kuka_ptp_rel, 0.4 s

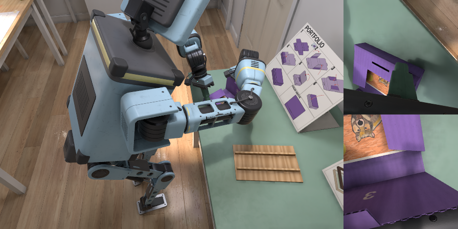R joints 109 9 -86 68 88 -90 46, 548 -13 14, -18 6 -98, -21 97 9, 0. L joints 113 27 -96 123 66 -60 113, 392 -29 44, 10 -46 -88, -19 86 -47, 0. Torso joints 329. Base. Camera -14 -711 918, 19 60 -78, 92 -38 -6

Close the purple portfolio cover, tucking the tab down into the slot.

R: PTP_REL {A1 -0.36, A2 0.95, A3 0.89, A4 1.25, A5 1.14, A6 -0.40, A7 0.32}
L: PTP_REL {A1 0.02, A2 -0.04, A3 0.01, A4 0.08, A5 -0.07, A6 -0.07, A7 0.13}
L: GRIP(0.2)
